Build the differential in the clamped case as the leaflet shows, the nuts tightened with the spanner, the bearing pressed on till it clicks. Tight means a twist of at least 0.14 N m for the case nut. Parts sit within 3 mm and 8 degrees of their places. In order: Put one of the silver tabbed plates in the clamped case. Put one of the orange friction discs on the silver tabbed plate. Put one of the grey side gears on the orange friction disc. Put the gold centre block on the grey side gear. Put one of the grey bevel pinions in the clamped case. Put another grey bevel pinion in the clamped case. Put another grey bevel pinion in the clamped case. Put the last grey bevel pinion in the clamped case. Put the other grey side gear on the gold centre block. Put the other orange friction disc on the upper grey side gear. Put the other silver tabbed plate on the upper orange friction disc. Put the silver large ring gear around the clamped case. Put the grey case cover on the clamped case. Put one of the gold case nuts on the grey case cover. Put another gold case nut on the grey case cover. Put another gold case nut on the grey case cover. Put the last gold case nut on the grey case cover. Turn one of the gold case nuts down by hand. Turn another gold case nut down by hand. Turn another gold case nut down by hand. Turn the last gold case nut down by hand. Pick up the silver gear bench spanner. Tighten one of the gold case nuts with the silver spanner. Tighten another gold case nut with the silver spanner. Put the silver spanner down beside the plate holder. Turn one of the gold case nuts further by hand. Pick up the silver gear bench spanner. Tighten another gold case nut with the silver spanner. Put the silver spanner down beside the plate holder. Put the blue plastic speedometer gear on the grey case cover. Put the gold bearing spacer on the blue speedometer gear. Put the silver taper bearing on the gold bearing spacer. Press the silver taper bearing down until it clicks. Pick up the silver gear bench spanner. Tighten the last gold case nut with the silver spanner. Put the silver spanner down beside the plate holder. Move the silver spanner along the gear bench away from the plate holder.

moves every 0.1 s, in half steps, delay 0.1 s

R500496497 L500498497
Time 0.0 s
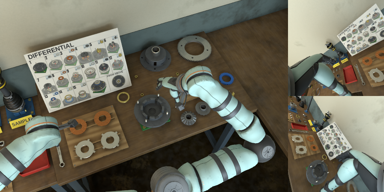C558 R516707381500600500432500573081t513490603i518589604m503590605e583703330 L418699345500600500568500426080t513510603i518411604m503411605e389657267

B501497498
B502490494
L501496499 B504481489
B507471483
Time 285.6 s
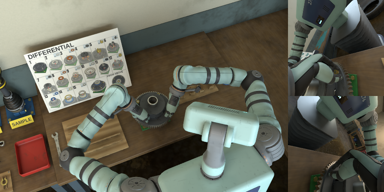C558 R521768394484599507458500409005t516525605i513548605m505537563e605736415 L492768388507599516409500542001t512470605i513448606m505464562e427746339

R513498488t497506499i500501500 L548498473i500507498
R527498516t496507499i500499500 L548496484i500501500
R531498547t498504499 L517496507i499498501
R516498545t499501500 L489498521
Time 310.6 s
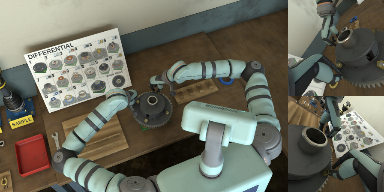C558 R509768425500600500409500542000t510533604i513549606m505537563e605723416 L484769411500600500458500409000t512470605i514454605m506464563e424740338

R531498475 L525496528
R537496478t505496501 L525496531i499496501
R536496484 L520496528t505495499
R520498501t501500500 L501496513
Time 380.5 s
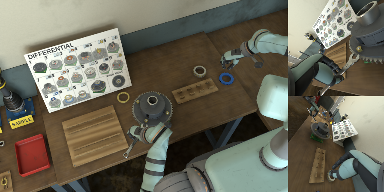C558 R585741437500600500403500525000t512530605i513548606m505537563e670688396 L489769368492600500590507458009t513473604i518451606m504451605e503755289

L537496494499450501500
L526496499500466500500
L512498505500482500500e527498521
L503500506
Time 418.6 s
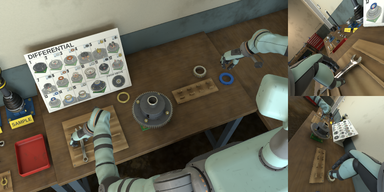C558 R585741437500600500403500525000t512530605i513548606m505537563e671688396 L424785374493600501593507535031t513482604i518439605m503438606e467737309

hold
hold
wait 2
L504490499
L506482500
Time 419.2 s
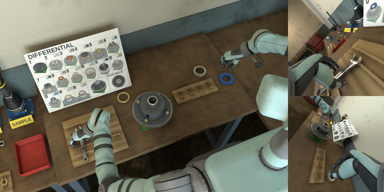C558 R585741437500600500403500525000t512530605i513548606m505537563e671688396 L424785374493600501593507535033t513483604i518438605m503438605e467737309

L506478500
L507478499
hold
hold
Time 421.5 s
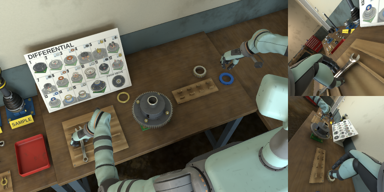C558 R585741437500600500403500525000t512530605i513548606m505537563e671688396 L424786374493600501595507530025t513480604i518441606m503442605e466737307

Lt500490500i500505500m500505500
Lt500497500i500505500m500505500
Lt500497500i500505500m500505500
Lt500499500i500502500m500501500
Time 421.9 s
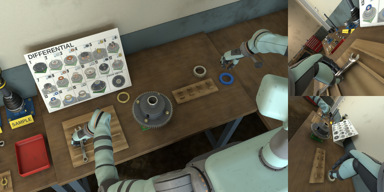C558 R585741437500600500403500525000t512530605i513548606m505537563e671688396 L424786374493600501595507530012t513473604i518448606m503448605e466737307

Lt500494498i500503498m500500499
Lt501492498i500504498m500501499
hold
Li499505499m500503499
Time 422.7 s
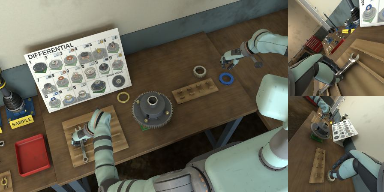C558 R585741437500600500403500525000t512530605i513548606m505537563e671688396 L424786374493600501595507529010t513471604i517449605m503449605e466737307

L501482499
L501482499
L501488499
hold
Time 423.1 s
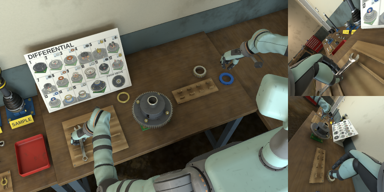C558 R585741437500600500403500525000t512530605i513548606m505537563e671688396 L424783374492600501595507530010t513471604i517449605m503449605e466736307

hold
L500496497
hold
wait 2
L514490498500506500500
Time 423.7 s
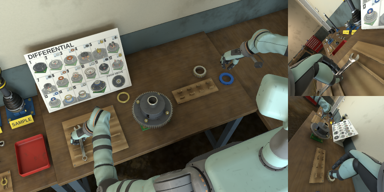C558 R585741437500600500403500525000t512530605i513548606m505537563e671688396 L424783374493600501595507530010t513471604i517449605m503449605e466736307

L530480497500512500500
L550464496500520500500
L570454494499528501500
L583448493499534501500e512514468
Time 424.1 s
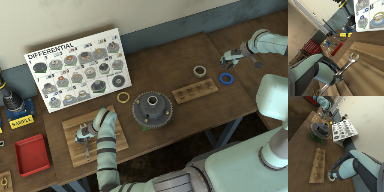C558 R585741437500600500403500525000t512530605i513548606m505537563e671688396 L434776373492600501599508515010t513471604i517449605m503449605e468739301

L585446493500534500500e510512472
L588452491500536500500e511512474
L593464487499540501500e513512472
L597480483497542500500e507506469
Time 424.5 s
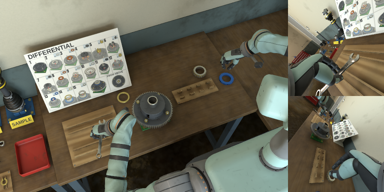C558 R585741437500600500403500525000t512530605i513548606m505537563e671688396 L454767372492600504599509487010t513471604i517449605m503449605e470742294

L599490481499544499500
L600494480499544499500
L597498480500544497500
L583508490500540497500e484488488
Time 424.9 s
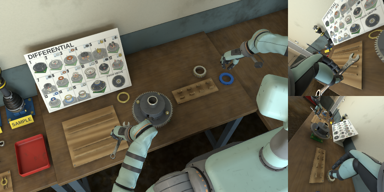C558 R585741437500600500403500525000t512530605i513548606m505537563e670688396 L475765368493600506589509456010t513471604i517449605m503449605e471742288

L564516502499534499500e476484503
L539514508499524499500
L518508511
L508502512501504499500
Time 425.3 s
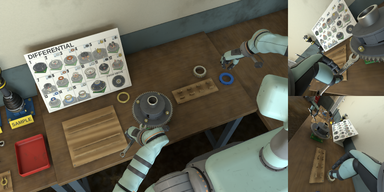C558 R585741437500600500403500525000t512530605i513548606m505537563e670688396 L485769369495600506580508441010t513471604i517449605m503449605e468740289

L505500509
hold
L500498500
hold
hold
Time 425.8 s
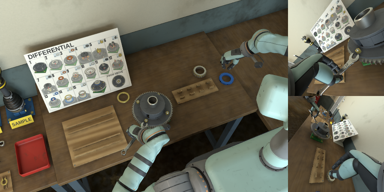C558 R585741437500600500403500525000t512530605i513548606m505537563e670688396 L485769371495600507580508440010t513471604i517449605m503449605e468740290

hold
L500496500500502500500
L500498503
L498498504499504499500
L497498505
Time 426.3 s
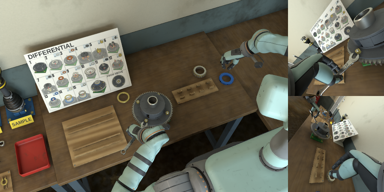C558 R585741437500600500403500525000t512530605i513548606m505537563e670688396 L485769372496600506579507439010t513471604i517449605m503449605e467739291

L498498507500504500500
L503498506
L504496504
L503496506
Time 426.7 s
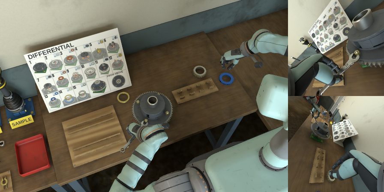C558 R585741437500600500403500525000t512530605i513548606m505537563e670688396 L485769374496600506578507437010t513471604i517449605m503449605e467739292

L503498506
L503498503
hold
hold
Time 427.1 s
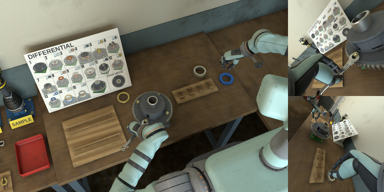C558 R585741437500600500403500525000t512530605i513548606m505537563e670688396 L486769375496600506578507437010t513471604i517449605m503449605e467739294

hold
L501496501
L503496503
L504496504
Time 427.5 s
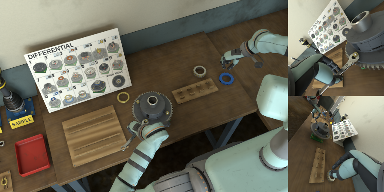C558 R585741437500600500403500525000t512530605i513548606m505537563e670688396 L486769375496600506578507437010t512472604i517449605m503449605e468740294

L504496507501502499500
L498496510501512499500
L492496509500522500500t504492498i501504499m500501500
L488496511500526500500
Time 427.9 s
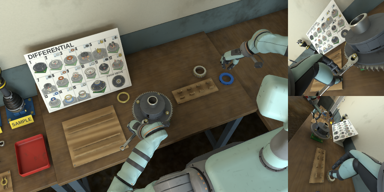C558 R585741437500600500403500525000t512530605i513548606m505537563e670688396 L485769377496600507572507431010t510473604i517450605m503449605e464737294

L488496511500526500500e455456500
L493496507500518500500m500502499
hold
hold
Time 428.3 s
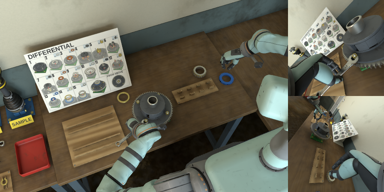C558 R585741437500600500403500525000t512530605i513548606m505537563e670688396 L484769378497600507563507422010t511473605i518450605m503450605e458731294

Li499503499m500501500
Lt504490497
L501496499501498499500
L503496495500492500500
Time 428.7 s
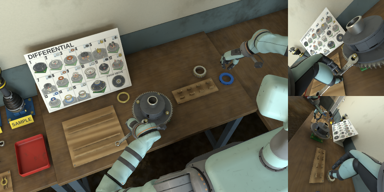C558 R585741437500600500403500525000t512530605i513548606m505537563e670688396 L484769378497600507563507423010t512472604i517450605m503449605e458731294

L506496489500486503500
L506498492500490503500
hold
L500496494500498500500
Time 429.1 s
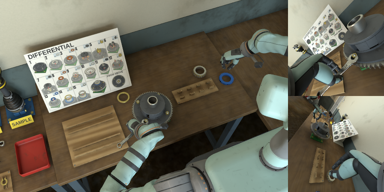C558 R585741437500600500403500525000t512530605i513548606m505537563e671688396 L485769377496600507568508427010t513472604i518449605m503449605e461734294

L498496491
L495496488500498500500
L492496485
L492496485
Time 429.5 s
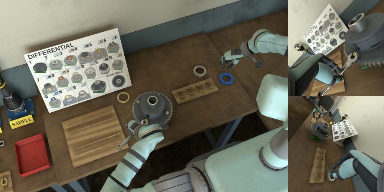C558 R585741437500600500403500525000t512530605i513548606m505537563e671688396 L484769375496600506569508428010t513472604i518449605m503449605e461733292

L494494487
hold
L499498496
Lt501493498i500506498m501502499
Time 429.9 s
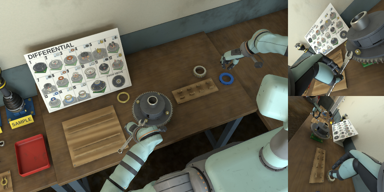C558 R585741437500600500403500525000t512530605i513548606m505537563e670688396 L483769374496600506569508428008t514470604i518448606m503450605e460733291

hold
Li500507498
hold
L499496499
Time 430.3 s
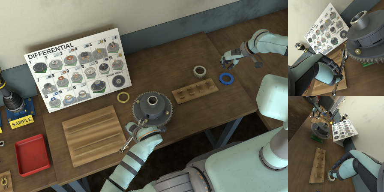C558 R585741437500600500403500525000t512530605i513548606m505537563e670688396 L483769374496600506569508428008t514470604i518448606m504451604e460732291

L489494502499498501500
L477494504498494504500
L467494505497492505500
L463494506497490505500
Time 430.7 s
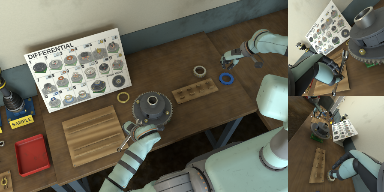C558 R585741437500600500403500525000t512530605i513548606m505537563e670688396 L478768375493600504571508430008t514470604i518448606m504451604e459732292

L460496506495488507500
L459498505494486505500e495496515
L457500503493484507500e498498515
L457500500493480507500e503504516
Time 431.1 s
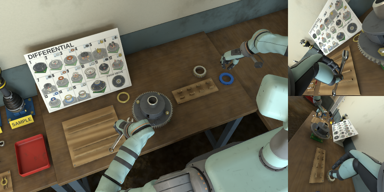C558 R585741437500600500403500525000t512530605i513548606m505537563e671688396 L469769376489599499578508438008t514470604i518448606m504451604e459731294

L460500501494480508500
L465504499493480507500
L465504499494480505500
L465504499494480505500
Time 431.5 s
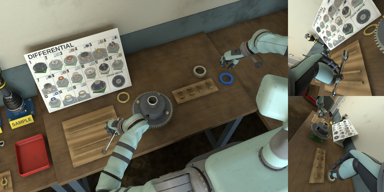C558 R585741437500600500403500525000t512530605i513548606m505537563e671688396 L460770376485599492586509450008t514470604i518448606m504451604e461733297

L465504499493480507500
L466504498493480507500
L466504498495480507500
L467504500494480505500
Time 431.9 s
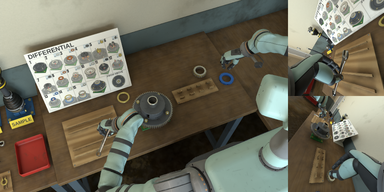C558 R585741437500600500403500525000t512530605i513548606m505537563e671688396 L452771376483597484593510464008t514470604i518448606m504451604e463735301

L467502500496480504500
L469502501496478504500e507500523
L470504500494478503500
L472504498496480501500
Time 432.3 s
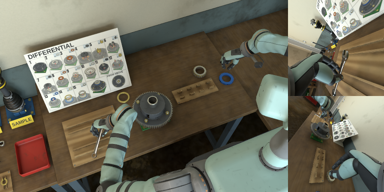C558 R585741437500600500403500525000t512530605i513548606m505537563e671688396 L445773376484596477597511479008t514470604i518448606m504451604e465736306

L472502498496480501500
L470502500496478501500
L470502500497478503500
L472504498496480501500
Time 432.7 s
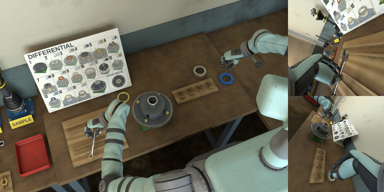C558 R585741437500600500403500525000t512530605i513548606m505537563e671688396 L439774376488595472599511494008t514470604i518448606m504451604e468736312

L472502498496480501500
L472502498496478501500
L472502501497478503500
L470504500497480503500
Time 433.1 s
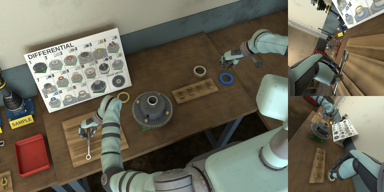C558 R585741437500600500403500525000t512530605i513548606m505537563e671688396 L433776376492594467599512511008t514470604i518448606m504451604e469735318

L473504500496480501500
L477502499496482501500
L483500496499486501500
L488502495500490500500
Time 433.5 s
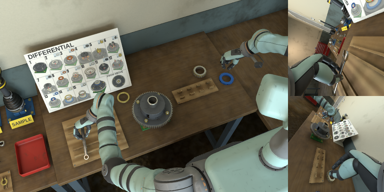C558 R585741437500600500403500525000t512530605i513548606m505537563e671688396 L427777376496593463596513523008t514470604i518448606m504451604e469732325

L490502498500492500500
L490502498500492500500
L490502498500492500500
L492500497499492501500
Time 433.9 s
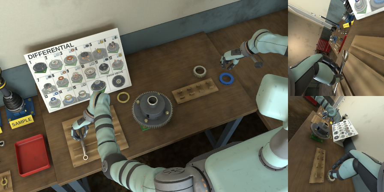C558 R585741437500600500403500525000t512530605i513548606m505537563e671688396 L425778376499593463595513530008t514470604i518448606m504451604e469730328

L496498496
hold
hold
hold
hold
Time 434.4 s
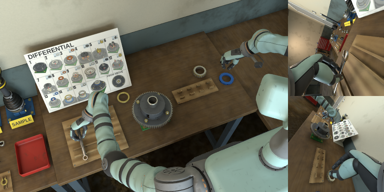C558 R585741437500600500403500525000t512530605i513548606m505537563e671688396 L425778376499593462594514531008t514470604i518448606m504451604e469730328

L500500500
L500502500497498500500
L501500499496498501500
L501502499496498501500
L501502499496500501500
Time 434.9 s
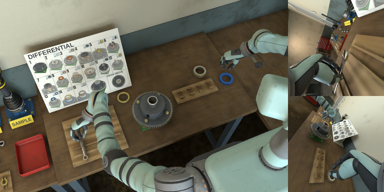C558 R585741437500600500403500525000t512530605i513548606m505537563e671688396 L424779376499592460594515532008t514470604i518448606m504451604e470729331

L501502499496500501500
L501502499496498501500
L500500497496498501500
L500500497496498501500
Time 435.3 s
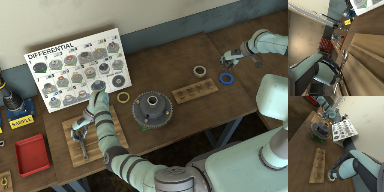C558 R585741437500600500403500525000t512530605i513548606m505537563e671688396 L425781376499590457593517532008t514470604i518448606m504451604e471728333

L501502499496498501500
L501502499496498501500
L501502499496500501500
L501502499496500501500
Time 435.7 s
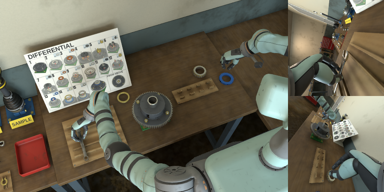C558 R585741437500600500403500525000t512530605i513548606m505537563e671688396 L424782376499588453593519533008t514470604i518448606m504451604e472726336

L501502499496498501500
L501502499496498501500
L501502499496498501500
L501504499
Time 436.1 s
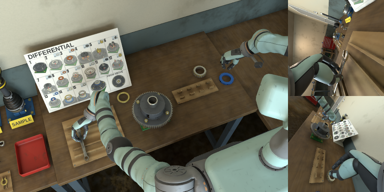C558 R585741437500600500403500525000t512530605i513548606m505537563e671688396 L425783376499587450592521533008t514470604i518448606m504451604e474723341

L500504497499500501500
L500504497
L502504496
L502502496
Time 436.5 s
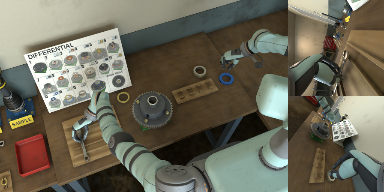C558 R585741437500600500403500525000t512530605i513548606m505537563e671688396 L424785377498586449592522533008t514470604i518448606m504451604e476722343

Li499508498
hold
hold
Lt501497499i500504499
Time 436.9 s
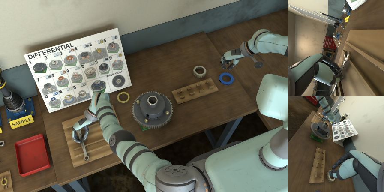C558 R585741437500600500403500525000t512530605i513548606m505537563e671688396 L424785376498586449592522533008t513471604i518449606m504451604e476721344

Lt500499500i501500500
Lt500501500i500499500m500499500
Lt500501500i500498500m500498500
Lt500502500i500498500m500497500
